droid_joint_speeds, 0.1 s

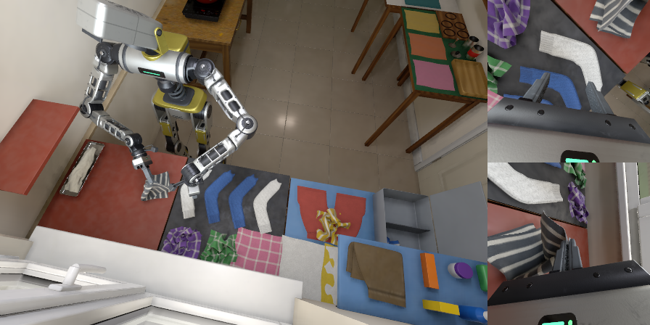R joints 40 27 -75 104 4 -44 -28, 476 39 904, 67 53 -52, 52 17 84, 4. L joints 69 53 -76 91 84 -82 -25, 475 260 940, -1 -15 -99, -88 -47 8, 70. Torso joints 479. Base. Camera 781 557 1980, -43 -9 -90, -24 97 2

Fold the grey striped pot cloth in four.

[0.00, 0.00, 0.00, 0.00, 0.00, 0.00, 0.00, 0.99, 0.00, 0.00, 0.00, 0.00, 0.00, 0.00, 0.00, 0.37, 0.000, 0.000, 0.000, 0.00]
